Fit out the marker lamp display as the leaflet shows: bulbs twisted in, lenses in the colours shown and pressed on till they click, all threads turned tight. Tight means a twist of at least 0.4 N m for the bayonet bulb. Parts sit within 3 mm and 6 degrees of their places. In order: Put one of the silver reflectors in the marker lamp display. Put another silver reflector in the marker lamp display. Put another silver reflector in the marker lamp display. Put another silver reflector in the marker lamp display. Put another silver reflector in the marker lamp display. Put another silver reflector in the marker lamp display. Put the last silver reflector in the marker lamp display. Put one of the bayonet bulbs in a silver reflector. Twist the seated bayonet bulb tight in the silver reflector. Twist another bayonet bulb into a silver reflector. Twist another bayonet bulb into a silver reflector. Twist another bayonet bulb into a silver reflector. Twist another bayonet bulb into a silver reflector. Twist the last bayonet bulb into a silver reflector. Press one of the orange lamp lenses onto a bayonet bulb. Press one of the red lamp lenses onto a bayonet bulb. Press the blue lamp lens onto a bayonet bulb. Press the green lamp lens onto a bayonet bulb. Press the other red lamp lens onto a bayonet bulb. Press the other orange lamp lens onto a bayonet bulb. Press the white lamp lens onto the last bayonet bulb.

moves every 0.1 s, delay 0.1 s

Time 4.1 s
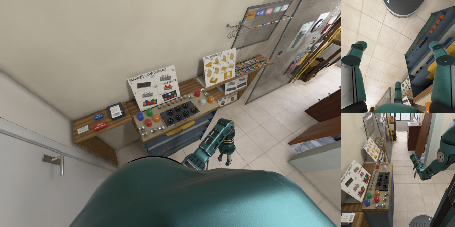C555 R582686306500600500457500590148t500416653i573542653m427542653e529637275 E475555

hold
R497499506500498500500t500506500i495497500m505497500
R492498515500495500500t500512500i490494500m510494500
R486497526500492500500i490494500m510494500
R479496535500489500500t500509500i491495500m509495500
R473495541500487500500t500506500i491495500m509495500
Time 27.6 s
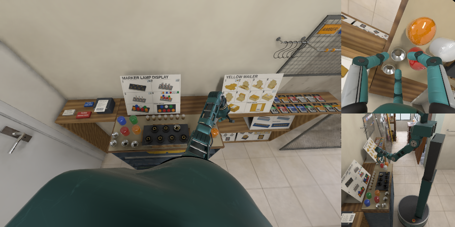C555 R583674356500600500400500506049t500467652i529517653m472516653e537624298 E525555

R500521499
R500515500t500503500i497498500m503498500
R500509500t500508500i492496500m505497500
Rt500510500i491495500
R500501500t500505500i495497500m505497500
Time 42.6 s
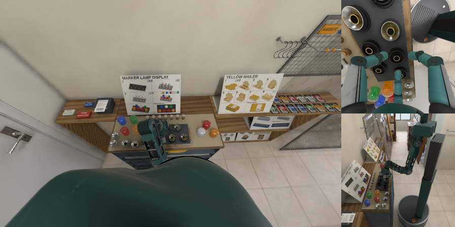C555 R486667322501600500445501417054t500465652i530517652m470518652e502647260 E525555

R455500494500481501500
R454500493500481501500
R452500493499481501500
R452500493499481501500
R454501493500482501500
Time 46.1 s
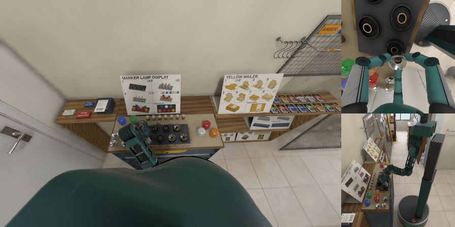C555 R471667321499600500471500404037t500473651i523514652m477513652e499646260 E525555

R547504510500516499500
R538508508500513499500
R522512505500508499500
R509512502
R502507500
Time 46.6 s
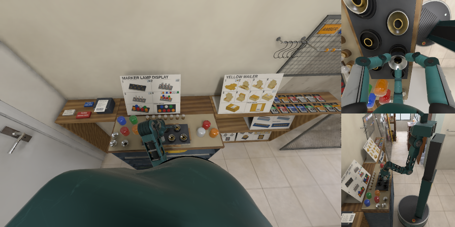C555 R487671324500600500453500412037t500473651i523514652m477513652e504647258 E525555

hold
hold
hold
hold
R500501500
R500502499
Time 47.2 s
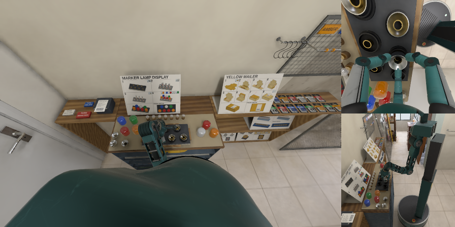C555 R488672324500600500454500411037t500473651i523514652m477513652e504647258 E525555

R500504499
R500505500
R500505500
R500505500
R500505500
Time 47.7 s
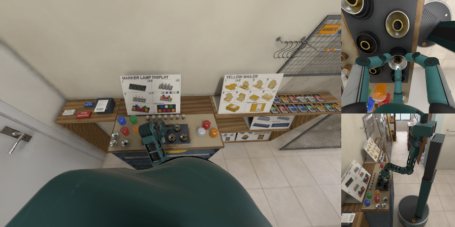C555 R488674324500600500454500411037t500473651i523514652m477513652e505647256 E525555

R500504500i485490493m515491493
R500503500i485490493
R500502500t500507497i491494496m509494496
R500502500t500501500i498499500m502499500
Rt500499500i501500500m499500500
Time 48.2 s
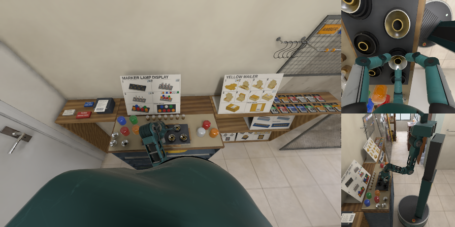C555 R488676324500600500454500411038t500472652i524514652m477513652e505647256 E525555

Rt500498500i501501500m499501500
Rt500498500i501501500m498501500
Rt500498500i502501500m498501500
Rt500496500i504502500m495503500
hold
R499496500t500497500i503502500
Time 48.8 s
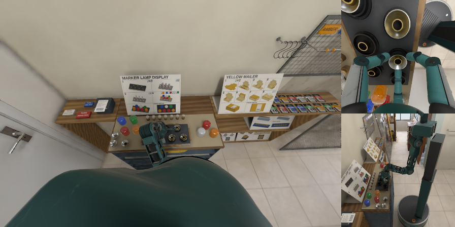C555 R488676324500600500454500411047t500468652i527516652m473516652e505647256 E525555

R497488499m498501500
R488481499500498501500t500498501i502501500
R472480497500495501500
R459484496500492500500
R451490495500490500500
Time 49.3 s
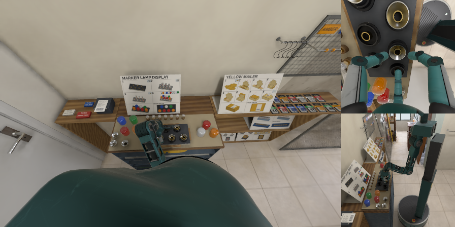C555 R479668323500600500458500409053t500465653i530518652m470517652e500646261 E525555

R448496494499490500500
R447499494499491500500
R447500494500492500500m499500500
R447500494500492501500
R448500495500493501500
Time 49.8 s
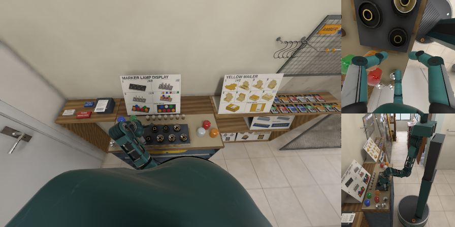C555 R451667320501600500474500403054t500465653i531518652m470517652e487642265 E525555

R452500495500495501500
R461501496500496501500
R473503497
R484503498500499501500
R494502499
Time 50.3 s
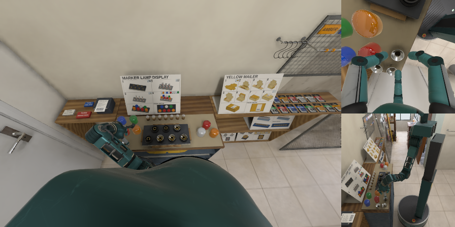C555 R431668318500600500482500402054t500465653i531518652m469518653e477638267 E525555

hold
hold
hold
R500508500
R500516500
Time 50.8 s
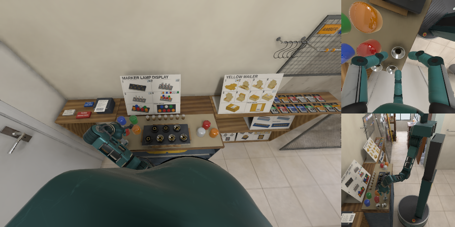C555 R430668318500600500482500402054t500465653i531518652m469518653e477638267 E525555

R501523500
R501526500
R501522500
R500515500t500504500i498499500m503499500
R500508500t500509500i493496500m507496500
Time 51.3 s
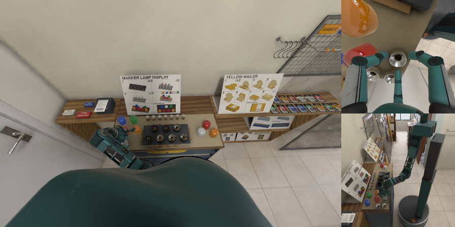C555 R430680318500600500482500402054t500465653i531518652m469518653e480640265 E525555

R500504500t500513500i490494500m510494500
Rt500506500i490494500m509495500
Rt500503500i499499500m505497500
Rt500506497i494496497m507496497
Rt500512495i487493494m513492493
